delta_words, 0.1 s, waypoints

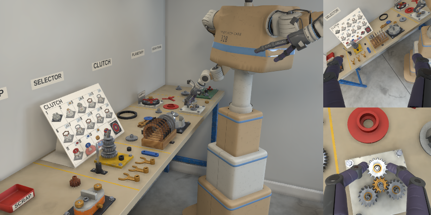R 174 603 1870, -43 84 33, 61 0 80, 33, tips 0 -25 146, 0 25 146. L 400 168 1104, -67 53 52, 73 32 61, 126, tips 0 75 146, 0 -74 147. Base. Camera 1511, 0 32 95, 100 0 0

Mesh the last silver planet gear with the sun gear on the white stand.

R right 1 down 8 tipaway 0 close 14t500516494i500475490 L away 1 tipaway 0 B500500500
